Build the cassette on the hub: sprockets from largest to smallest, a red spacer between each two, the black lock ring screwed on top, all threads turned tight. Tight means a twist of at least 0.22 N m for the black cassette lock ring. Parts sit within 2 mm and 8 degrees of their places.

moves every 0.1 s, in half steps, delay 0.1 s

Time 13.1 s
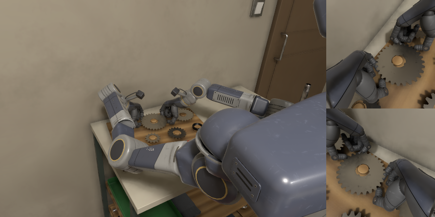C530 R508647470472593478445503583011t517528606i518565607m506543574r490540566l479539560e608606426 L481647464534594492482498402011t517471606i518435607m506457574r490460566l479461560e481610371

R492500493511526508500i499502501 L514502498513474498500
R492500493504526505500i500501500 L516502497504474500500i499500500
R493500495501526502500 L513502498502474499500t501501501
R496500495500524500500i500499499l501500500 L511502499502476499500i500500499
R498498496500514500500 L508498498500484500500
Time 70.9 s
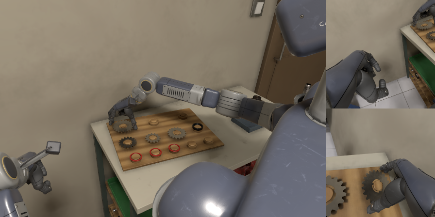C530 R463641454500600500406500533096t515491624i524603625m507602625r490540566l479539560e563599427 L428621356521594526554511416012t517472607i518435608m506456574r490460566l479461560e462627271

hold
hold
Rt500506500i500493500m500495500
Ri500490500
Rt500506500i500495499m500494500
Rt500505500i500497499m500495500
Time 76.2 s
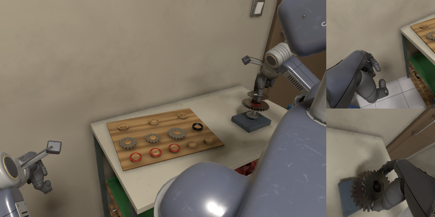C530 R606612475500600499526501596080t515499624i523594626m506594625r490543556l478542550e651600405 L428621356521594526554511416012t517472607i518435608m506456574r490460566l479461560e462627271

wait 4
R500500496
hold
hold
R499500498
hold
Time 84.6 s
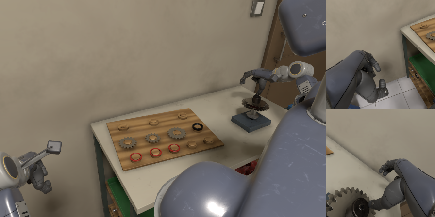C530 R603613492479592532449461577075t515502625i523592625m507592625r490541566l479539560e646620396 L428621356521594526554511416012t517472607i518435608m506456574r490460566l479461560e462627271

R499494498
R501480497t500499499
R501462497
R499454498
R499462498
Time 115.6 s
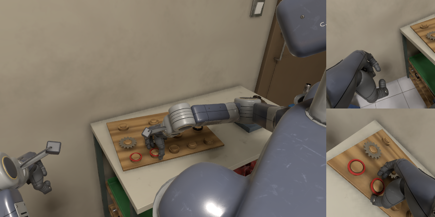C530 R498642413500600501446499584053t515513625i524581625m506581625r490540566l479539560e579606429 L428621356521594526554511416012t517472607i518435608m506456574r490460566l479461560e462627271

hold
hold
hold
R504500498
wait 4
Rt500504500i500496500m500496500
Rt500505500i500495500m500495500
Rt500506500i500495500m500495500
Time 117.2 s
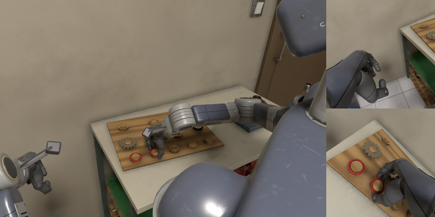C530 R498642413500600501446499584040t515519625i524574626m506574625r490540566l479539560e579606429 L428621356521594526554511416012t517472607i518435608m506456574r490460566l479461560e462627271

Rr500500497l501500497
Rt501512498i499493499m500494499r500500497l501501498
Ri499492499r500500497l501501498
Rt500512498r500500497l500500498
Rm500494498r500500497l500500498
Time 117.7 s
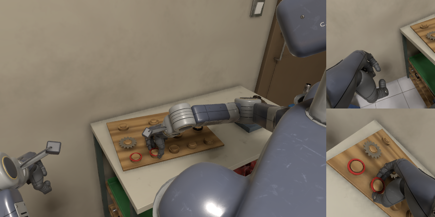C530 R498642413500600501446499584038t515521624i524573625m506573625r490540561l479540555e579606429 L428621356521594526554511416012t517472607i518435608m506456574r490460566l479461560e462627271

hold
R502496499t501510499i499494499m500495499r500501497l500501498
R504488498i499495499m500496499l500501498
R504476498t501510498e496484506
R505466502t501509498i500496499m500497499r499501499l500501499e498476510
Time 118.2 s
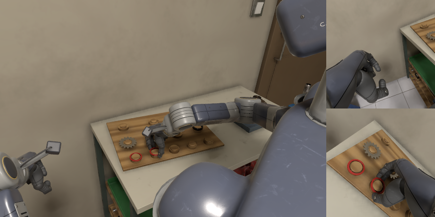C530 R498640413499600501446499584038t515520625i524573626m506573625r491541557l479541552e579606430 L428621356521594526554511416012t517472607i518435608m506456574r490460566l479461560e462627271

R519450511t501508498e511474513
R539442521r499502499e529474515
R563452534t501511498i499494499m500495499e561482515
R583466544t501512498m500494499e590490512
R590474550t501513498i499493499
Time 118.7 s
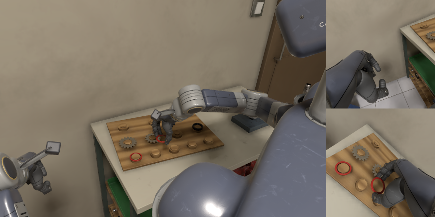C530 R506627418499600502446498584038t515520624i524573625m506573625r490543556l478542551e586600433 L428621356521594526554511416012t517472607i518435608m506456574r490460566l479461560e462627271

R591476552
R592478549m500494498e608504484
R592478549500500500500e606502476
R590478550t500511498i499494499m500495498e600502468
R590478550e592504460
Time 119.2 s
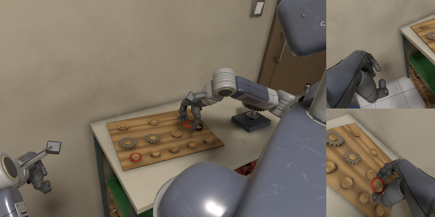C530 R531620432499600502446498584037t515520624i524573625m506573625r490543556l478542551e616601430 L428621356521594526554511416012t517472607i518435608m506456574r490460566l479461560e462627271

R590476550t500510499e585504455
R590476550e577504452
R590476550t501511498e568504452
R590478550i499495499m500496499e557504453
R590478550t501510498e550500456
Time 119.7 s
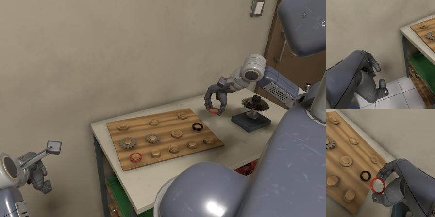C530 R556613446499600502446498584038t515520625i524573625m506573625r490543556l478542551e639603416 L428621356521594526554511416012t517472607i518435608m506456574r490460566l479461560e462627271

R590478550e541500460
R590478550501500502500e532496465
R590480550t501511498e527494469
R591484552m500495499e523494474
R590488550i499494499e518494478
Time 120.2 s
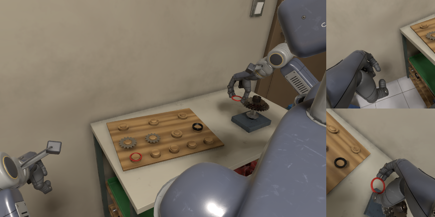C530 R581607460498600502446498584038t515520624i524573625m506573625r490543556l478542551e650603405 L428621356521594526554511416012t517472607i518435608m506456574r490460566l479461560e462627271

R587494547502500499500e513494485
R579498544e512494488
R563508534
R546518522
R525526510
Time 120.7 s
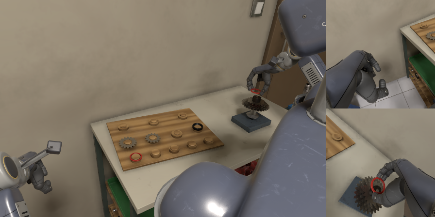C530 R603605473498600502446497584038t515520624i524573625m506573625r490543556l478542551e654602400 L428621356521594526554511416012t517472607i518435608m506456574r490460566l479461560e462627271

R508528503
R500524500
R499516498
R501508497
hold
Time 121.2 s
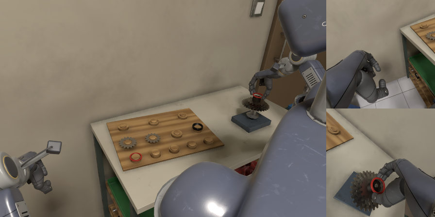C530 R607611475498600502446497584038t515520624i524573625m506573625r490543556l478542551e653606398 L428621356521594526554511416012t517472607i518435608m506456574r490460566l479461560e462627271

hold
hold
hold
R498500496
hold
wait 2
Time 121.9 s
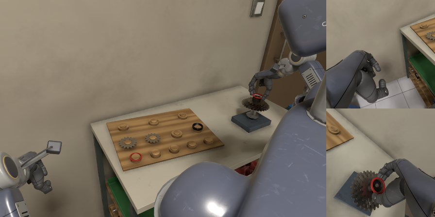C530 R606612475498600502446497584038t515520624i524573625m506573625r490543556l478542551e653607398 L428621356521594526554511416012t517472607i518435608m506456574r490460566l479461560e462627271

R499504498498500501500
hold
R499504498498500501500
hold
hold
hold
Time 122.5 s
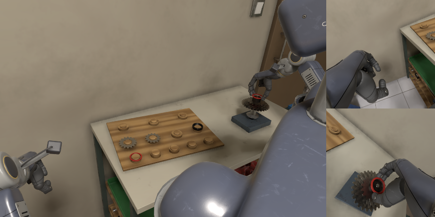C530 R606612475498600501446498584038t515520624i524573625m506573625r490543556l478542551e653607398 L428621356521594526554511416012t517472607i518435608m506456574r490460566l479461560e462627271

hold
R501502497
R501504497
R501506497
R499510498
R500514500
R502514499
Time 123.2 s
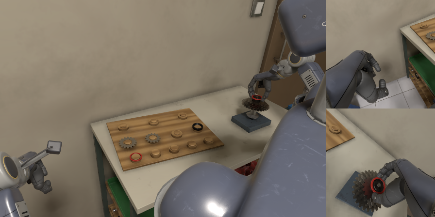C530 R606614475498600501446498584038t515520624i524573625m506573625r490543556l478542551e653608398 L428621356521594526554511416012t517472607i518435608m506456574r490460566l479461560e462627271

R501512497t501508499i500496499m500496499
Rt500503500i500499500m500499500
Rt500499500i500501500m500501500
Rt500498500i500502500m500502500
Rt500497500i500503500m500503500
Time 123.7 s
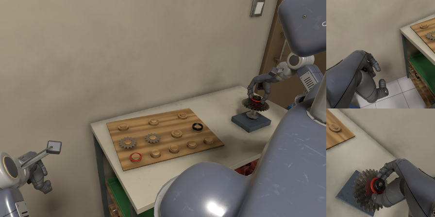C530 R606616475498600501446498584040t515519625i524574625m506574625r490543556l478542551e652609397 L428621356521594526554511416012t517472607i518435608m506456574r490460566l479461560e462627271

Rt500496500i500504500m500504500
Rt500494500i500506500m500506500r500498503l501498502
Ri500505500m500505500r500498506l500499503
Rr500499504l501498506
Rr500500503
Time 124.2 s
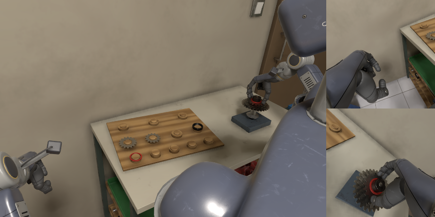C530 R606616475498600501446498584053t514513624i524581625m506581625r490541560l478540554e652609397 L428621356521594526554511416012t517472607i518435608m506456574r490460566l479461560e462627271

Rm500501500r500500502l500500503
Rr500500502l500500502
Rr500500502l500500502
Rr500500502
Rr500500502
R502498499t500496500i500505500m500504500
R502488499t500489500i500511500m500511500
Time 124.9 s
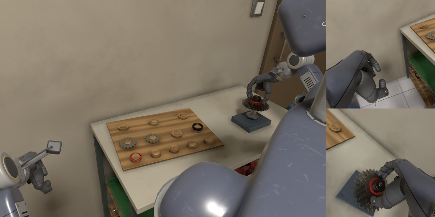C530 R606616475498600501446498584055t515512624i524581625m506582625r490541565l478539559e652609397 L428621356521594526554511416012t517472607i518435608m506456574r490460566l479461560e462627271

R499476498m500510500r500499501e505476511
R496458495e506464517
R489446492e504458522
R466458485
R443478478500498500500
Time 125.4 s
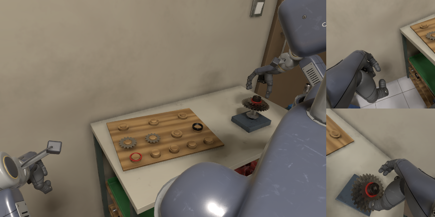C530 R604606474498600501446498584076t514501624i524592625m506592625r490540566l478539559e653603400 L428621356521594526554511416012t517472607i518435608m506456574r490460566l479461560e462627271

R424496472
R411508467500496500500e482496527
R405514463500494500500e478496528
R405516463e472498534
R408520464500496500500e465496539
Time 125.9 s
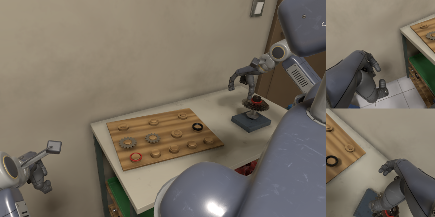C530 R581606466498600501443498582076t514501624i524592625m506592625r490540566l478539559e649601407 L428620356521594526554511416012t517472607i518435608m506456574r490460566l479461560e462627271

R408522464500494500500e464496540
R408520464500494500500
R408520464500496500500
R408520464500496500500
R407522463500494500500e441490544
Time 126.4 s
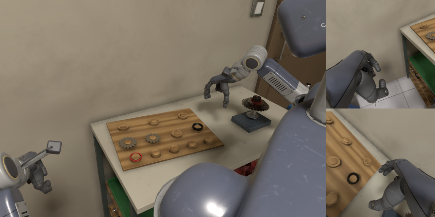C530 R555611456499600500440499580076t514501624i524592625m506592625r490540566l478539559e638601418 L428621356521594526554511416012t517472607i518435608m506456574r490460566l479461560e462627271

R408522464500494500500e436488542
R406520465e429490541
R406520465501496502500e424492536
R408522464500494500500e420492532
R408522466500494500500e417492526
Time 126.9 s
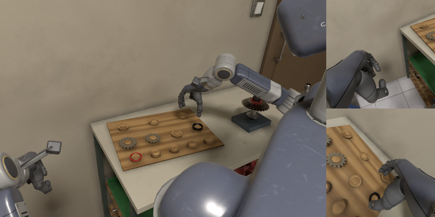C530 R528617447499600500436499577076t514501624i524592625m506592625r490540566l478539559e620599429 L428621356521594526554511416012t517472607i518435608m506456574r490460566l479461560e462627271

R408520466e413490522
R408520464501496502500
R408522464500494500500
R408522464500494500500
R408520464501496502500e412490498
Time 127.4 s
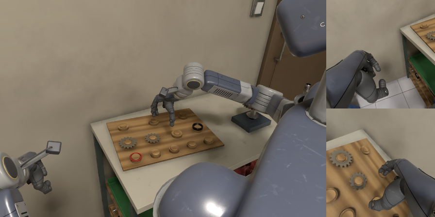C530 R502623438500600500433500574076t514501624i524592625m506592625r490540566l478539559e596597434 L428621356521594526554511416012t517472607i518435608m506456574r490460566l479461560e462627271

R408520464501496502500e414488492
R411520467500496500500e413492486
R418524468500496500500e420496481
R429528472e434502478
R451534481501498502500e456508481
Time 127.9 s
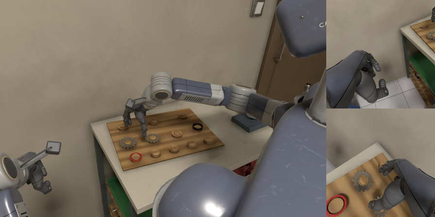C530 R477629429500600500430500571076t514501624i524592625m506592625r490540566l478539559e572595431 L428621356521594526554511416012t517472607i518435608m506456574r490460566l479461560e462627271

R475540490e479514488
R491534495
R499522498
R502510499
hold
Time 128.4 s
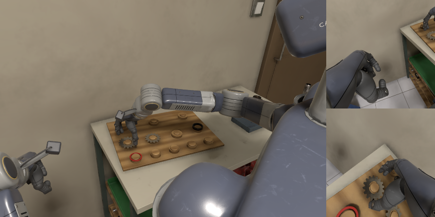C530 R471637427500600500429500571076t515501624i524592625m506592625r490540566l478539559e565598428 L428621356521594526554511416012t517472607i518435608m506456574r490460566l479461560e462627271

hold
hold
hold
R505500502
hold
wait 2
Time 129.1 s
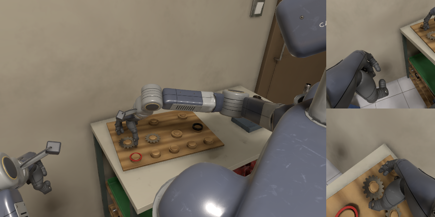C530 R471637427500600500429500571076t515501624i524592625m506592625r490540566l478539559e566599428 L428621356521594526554511416012t517472607i518435608m506456574r490460566l479461560e462627271

R502508499
R502516499
R503520501
R503520501
R504516500
R504512498
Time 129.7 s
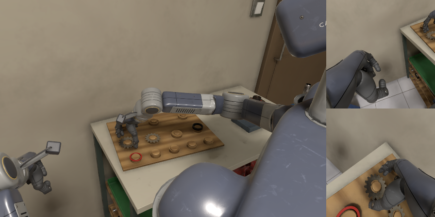C530 R471640427500600500429500571076t515501624i524592625m506592625r490540566l478539559e566601427 L428621356521594526554511416012t517472607i518435608m506456574r490460566l479461560e462627271

R502506499
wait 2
R502502499
Rt500504500i500496500m500496500
Rt500510500i500495500m500495500
Rt500505500i500495500m500495500
